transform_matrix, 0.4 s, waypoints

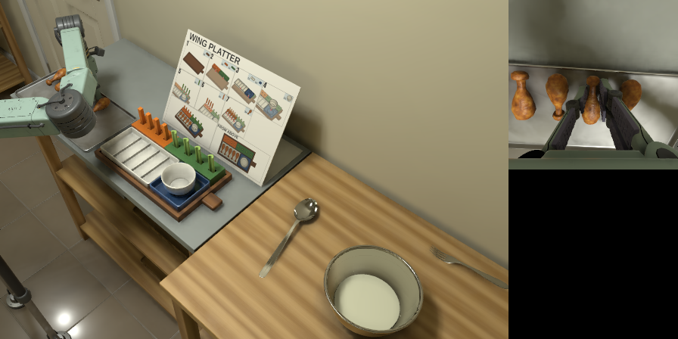R 622 -6 30, 0 0 -100, 4 -100 0, 20. Base. Camera 28 -1244 1035, 51 45 -74, 66 -75 0
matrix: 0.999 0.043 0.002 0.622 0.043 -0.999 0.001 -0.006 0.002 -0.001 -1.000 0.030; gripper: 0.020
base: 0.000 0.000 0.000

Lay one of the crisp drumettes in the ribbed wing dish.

matrix: 0.982 -0.187 -0.001 0.614 -0.187 -0.982 0.007 -0.038 -0.002 -0.006 -1.000 0.080; gripper: 0.018
